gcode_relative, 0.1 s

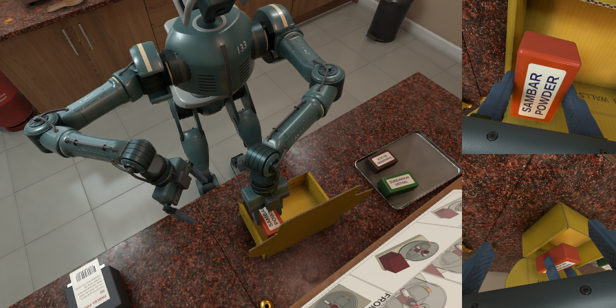R 444 -230 161, 30 40 -87, -79 62 1, 110. L 553 -68 120, 27 -1 -96, 0 100 -1, 54. Base. Camera 778 -242 849, -52 19 -84, 41 91 -5

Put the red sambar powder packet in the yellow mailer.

T1 G91 G1 X0.0 Y0.0 Z0.0 A0.0 B0.0 C0.0 S110.0
T2 G91 G1 X-0.4 Y1.3 Z-9.1 A0.0 B0.0 C0.0 S49.3
